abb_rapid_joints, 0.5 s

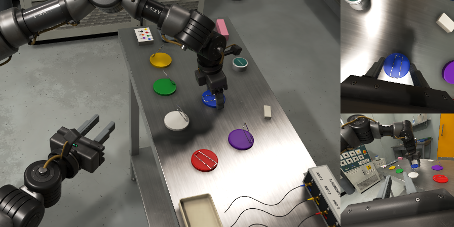R joints 85 4 -83 94 -12 1 -95, 474 261 157, -3 100 -9, 100 3 0, 33. L joints -56 138 25 60 -58 29 -26, 603 628 14, 15 17 -97, 74 -68 0, 68. Torso joints 555. Camera 922 -295 948, -31 61 -73, 87 50 5
T_ROB_R: MoveAbsJ [84.6,3.8,-83.2,94.1,-12.0,1.0,-95.0], vmax, fine, tool0;
T_ROB_R: g_MoveTo 32.6;
T_ROB_L: MoveAbsJ [-56.1,137.5,24.7,60.1,-58.1,29.1,-25.9], vmax, fine, tool0;
T_ROB_L: g_MoveTo 68.2;
Set_torso [555.1];

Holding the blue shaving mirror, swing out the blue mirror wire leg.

T_ROB_R: MoveAbsJ [85.2,3.6,-83.1,94.1,-12.6,0.8,-94.5], vmax, fine, tool0;
T_ROB_L: MoveAbsJ [-53.0,138.6,23.7,59.7,-60.6,31.5,-26.2], vmax, fine, tool0;
T_ROB_L: g_MoveTo 58.3;
